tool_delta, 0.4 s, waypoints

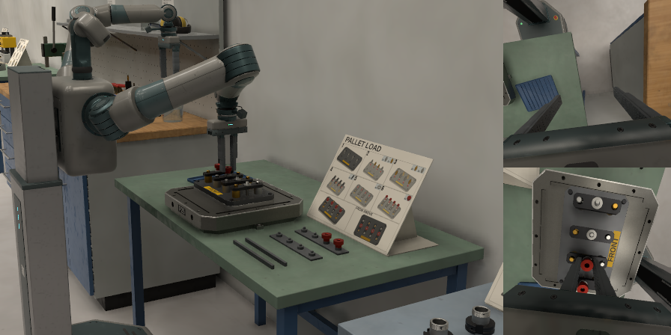R -82 550 2237, 0 100 0, -87 0 -49, 29. L -343 310 2865, 0 100 0, -47 0 88, 128. Base. Camera 703, 0 24 97, 100 0 0

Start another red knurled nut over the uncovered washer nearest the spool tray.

R501501498500500501515 L501500500 B500500500
